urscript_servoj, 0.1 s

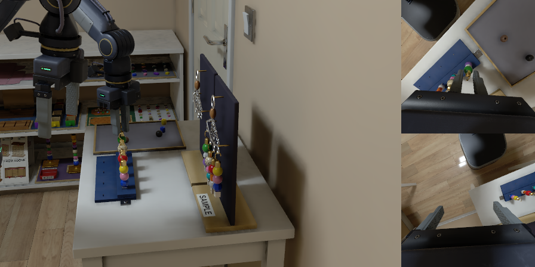R joints 1 7 -4 99 -19 80 18, 377 -312 268, -11 2 -99, 30 95 -2, 110. L joints -11 46 12 93 -34 55 -3, 484 64 93, -1 0 -100, 72 69 0, 21. Torso joints 516. Base. Camera 486 -1196 594, 15 91 -38, 99 -16 0
servoj([0.0185, 0.1193, -0.0704, 1.7203, -0.3380, 1.4008, 0.3147]) # right
rq_move(0) # right
servoj([-0.1949, 0.8043, 0.2030, 1.6201, -0.5967, 0.9524, -0.0552]) # left
rq_move(206) # left
set_torso([0.516])
set_base([0.000, 0.000, 0.0000])

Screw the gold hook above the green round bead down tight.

servoj([-0.2710, 0.7960, 0.0924, 1.6185, -0.5020, 0.9224, 0.3488]) # left
set_base([0.000, 0.000, -0.0005])
